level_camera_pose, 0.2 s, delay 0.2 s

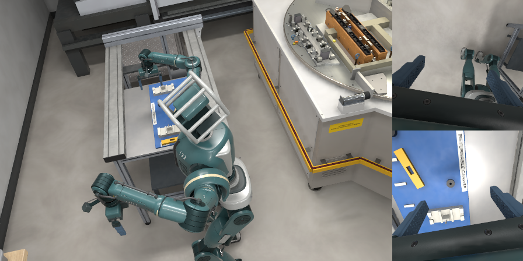R -456 1355 1653, -6 100 -5, -96 -7 -28, 110. L -419 1113 639, 0 100 0, -14 0 99, 110. Base. Camera 1560, -10 73 68, 99 14 0
R386839663494600495404493472110 L395778410500600500486500599110 B500500500

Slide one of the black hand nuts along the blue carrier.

R389846669501600499402500482110
